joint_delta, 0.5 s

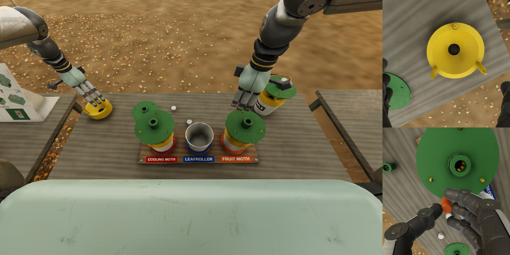R joints 136 39 -119 124 -72 32 15, 428 -180 268, -4 2 -100, -91 41 4, 11, tips 0 -14 144, 23 6 145, 0 15 146, -23 6 145. L joints 115 48 -137 64 -71 27 -25, 593 520 144, 0 0 -100, 62 78 0, 126, tips 0 86 139, 23 -84 140, 0 -84 140, -23 -84 140. Torso joints 697. Base. Head 0 60. Camera 122 1 626, 50 0 -87, 0 -100 0

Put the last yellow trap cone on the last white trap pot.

R532586492556468546470489t500505498i500500500m500491497r500500500 L466502523445485497455500t500500499i500500500m500500500r500500500 B500500500
